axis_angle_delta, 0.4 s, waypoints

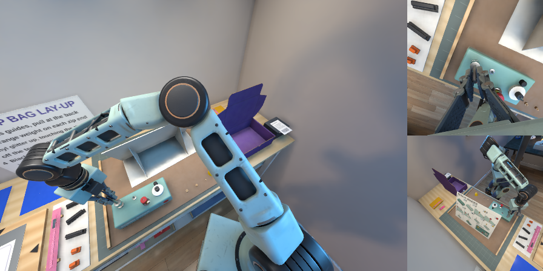R 41 549 971, 0 0 -100, 100 -1 0, 8. Base. Camera -6 158 1525, 63 19 -75, 29 -96 0

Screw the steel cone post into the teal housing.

position: 0.0 0.0 -0.6; rotation: 0.95 0.22 -0.21 0.1; gripper: 0.0
